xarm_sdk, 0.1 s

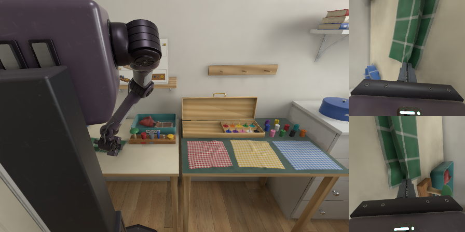R 431 -25 823, 70 -13 -70, 64 -30 70, 2. L 507 220 823, 64 -32 -70, -70 13 -70, 2. Base. Camera -431 -201 1482, 86 -19 -48, -22 -97 -2
right.set_servo_cartesian([430.5, -24.6, 823.0, 134.8, -7.6, 72.2])
right.set_gripper_position(14)
left.set_servo_cartesian([507.3, 220.3, 822.5, -135.1, -8.2, -108.3])
left.set_gripper_position(14)
base.move(0.0, 0.0, 0.0)

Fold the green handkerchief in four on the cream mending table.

right.set_servo_cartesian([429.3, -23.0, 824.3, 134.8, -7.6, 72.2])
right.set_gripper_position(0)
left.set_servo_cartesian([507.2, 220.5, 822.6, -135.0, -8.1, -108.3])
left.set_gripper_position(3)
base.move(0.1, 0.1, 0.0)
